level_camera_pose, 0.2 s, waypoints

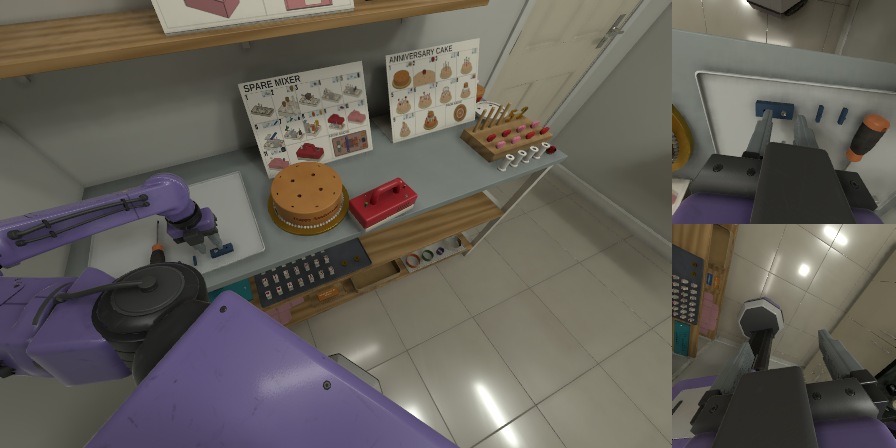R 424 250 13, 0 100 0, 86 0 -52, 94. L -341 573 328, 0 100 0, -94 0 -35, 33. Base. Head 31 55. Camera 625, 0 82 57, 100 0 0
R606562253500600500586500448094 L415643332500600500406500465033 B500500500 E500500

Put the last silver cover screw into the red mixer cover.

L415645332500600500406500466021 E499500
